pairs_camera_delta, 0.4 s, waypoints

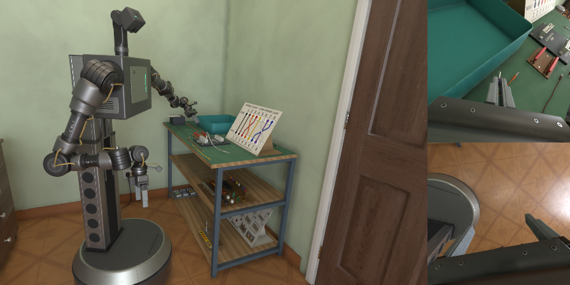R -316 254 1075, 5 100 9, 50 5 -86, 110. L -136 -173 2036, 57 80 -19, -51 17 -84, 5. Base. Camera 1265, 5 -96 -28

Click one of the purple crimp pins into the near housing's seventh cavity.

L: position x=+4 y=-155 z=-64 rotation rx=-7.7 ry=-9.7 rz=+6.9 grip=-5 | base forward=+0 left=+0 turn_left=+0.0
